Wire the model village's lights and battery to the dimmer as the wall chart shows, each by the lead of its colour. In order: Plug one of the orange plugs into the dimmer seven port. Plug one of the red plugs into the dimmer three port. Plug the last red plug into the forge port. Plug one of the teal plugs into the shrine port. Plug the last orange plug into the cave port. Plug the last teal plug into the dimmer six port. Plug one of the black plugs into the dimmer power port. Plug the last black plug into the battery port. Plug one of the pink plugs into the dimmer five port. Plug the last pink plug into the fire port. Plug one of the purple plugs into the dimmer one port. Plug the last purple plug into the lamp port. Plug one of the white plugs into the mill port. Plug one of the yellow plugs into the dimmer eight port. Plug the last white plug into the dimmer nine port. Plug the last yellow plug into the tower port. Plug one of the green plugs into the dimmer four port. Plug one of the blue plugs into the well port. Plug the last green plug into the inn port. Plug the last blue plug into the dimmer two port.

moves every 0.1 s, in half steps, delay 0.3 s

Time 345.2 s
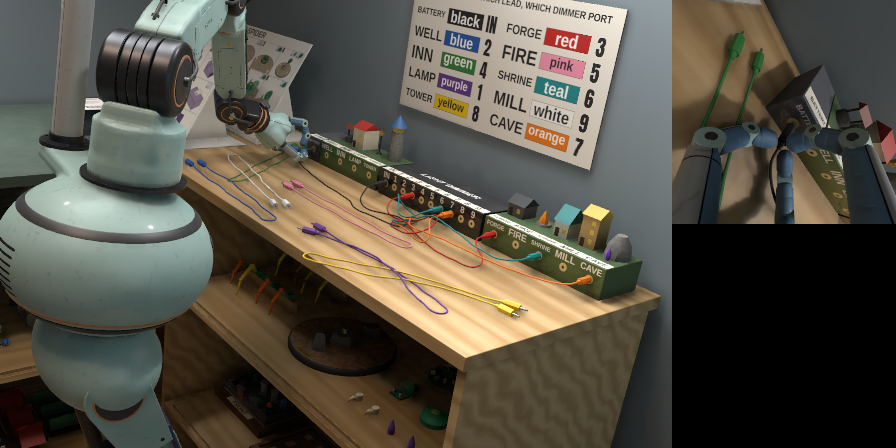C520 R491625728570550551571457445014t500484632i511506630m486509633e445526641

Rm504497500
Rt500504500i496497500m505497500
Rt500504501i496497500
Rt500504501i496497500m505497500
Rt500500499i499500500m501499499
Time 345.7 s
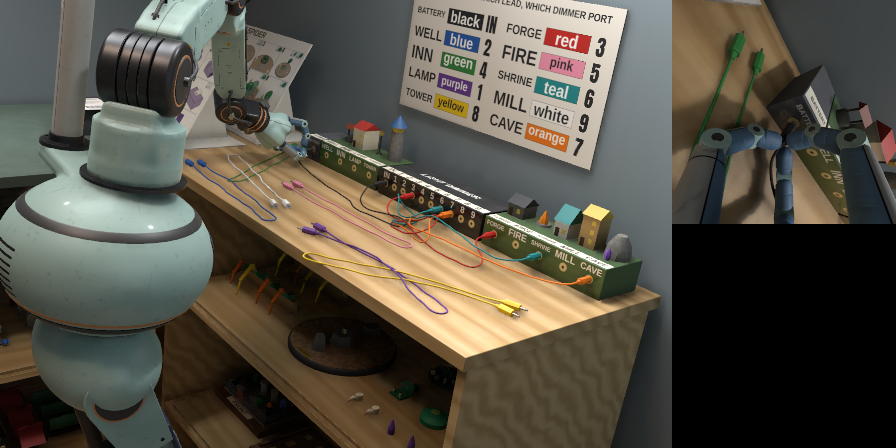C520 R490625728570550551571457445008t500489632i510506633m489506633e445526641

Rt500504497i496498497m505497496
Rt500506495i492496494m509495493
Rt500508495i491495493m511494492
R505502504m510494493
R510502508i491495494
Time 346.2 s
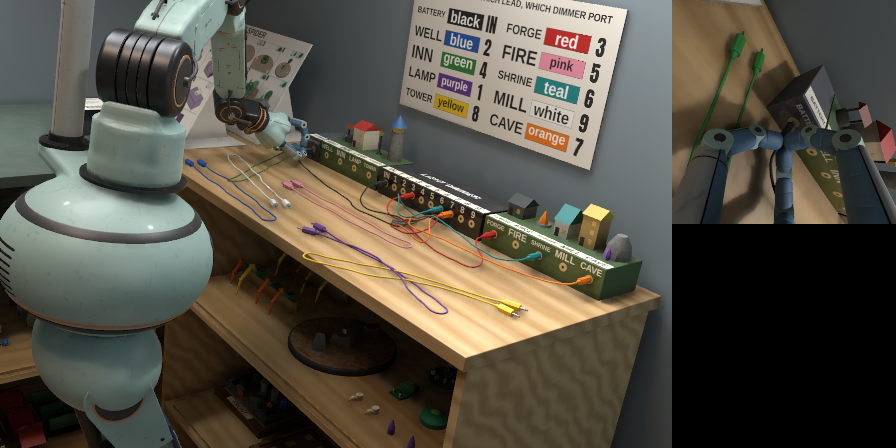C520 R490625728570550551571457445004t500490633i508504633m491505634e445526641

R516500510
R517500511
R517500512
R517500512502500501500
R514500509
